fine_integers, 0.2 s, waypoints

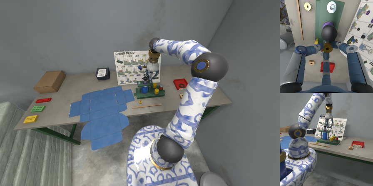R 533 -40 186, 1 0 -100, 91 -41 1, 20, tips 0 -16 145, 20 10 147, -14 8 146. Base. Head -10 51. Camera 15 138 679, 61 -11 -78, -17 -99 0
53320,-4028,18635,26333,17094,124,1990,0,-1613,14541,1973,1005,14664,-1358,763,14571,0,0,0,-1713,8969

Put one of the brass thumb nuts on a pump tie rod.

53257,-4059,18643,26328,17097,130,481,0,-922,14226,294,122,13809,-117,661,14067,3,-1,4,-1733,8944
